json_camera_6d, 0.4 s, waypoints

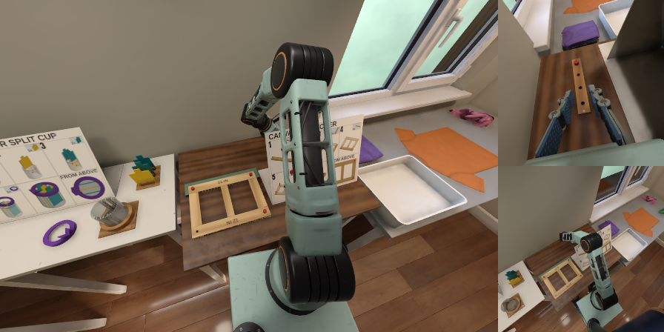R 200 -132 844, 70 25 67, 33 72 -61, 35. Base. Camera 643, 0 -64 -77
{"arm": {"position": [0.200, -0.132, 0.844], "rotation": [0.640, -0.645, -0.418, 0.328, 0.721, -0.611], "gripper": 0.035}, "base": [0.000, 0.000, 0.000]}

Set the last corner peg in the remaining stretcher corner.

{"arm": {"position": [0.327, -0.166, 0.872], "rotation": [0.644, -0.640, -0.419, 0.321, 0.723, -0.611], "gripper": 0.035}, "base": [0.000, 0.000, 0.000]}
